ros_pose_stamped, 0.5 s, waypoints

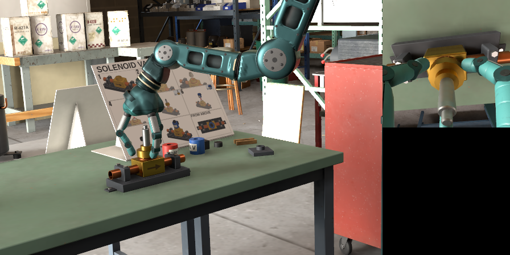R 508 148 81, 0 0 -100, -82 -57 0, 52, tips 0 -35 152, 29 17 152, -30 17 152. Base. Camera -461 1349 444, 56 -81 -20, -83 -56 -5
pose: {position: {x: 0.5077, y: 0.1479, z: 0.0809}, orientation: {x: 0.885, y: -0.465, z: -0.002, w: 0.001}}
gripper: {position: 0.0523}
thumb: {thumb_x: 0.0000, thumb_y: -0.0354, thumb_z: 0.1517}
index: {index_x: 0.0289, index_y: 0.0167, index_z: 0.1520}
middle: {middle_x: -0.0300, middle_y: 0.0173, middle_z: 0.1525}
base: {forward: 0.0000, left: 0.0000, turn_left: 0.000}

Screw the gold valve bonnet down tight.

pose: {position: {x: 0.5087, y: 0.1483, z: 0.0810}, orientation: {x: 1.000, y: -0.014, z: -0.002, w: 0.000}}
gripper: {position: 0.0522}
thumb: {thumb_x: 0.0000, thumb_y: -0.0356, thumb_z: 0.1517}
index: {index_x: 0.0276, index_y: 0.0159, index_z: 0.1512}
middle: {middle_x: -0.0313, middle_y: 0.0179, middle_z: 0.1525}
base: {forward: 0.0003, left: 0.0000, turn_left: 0.000}
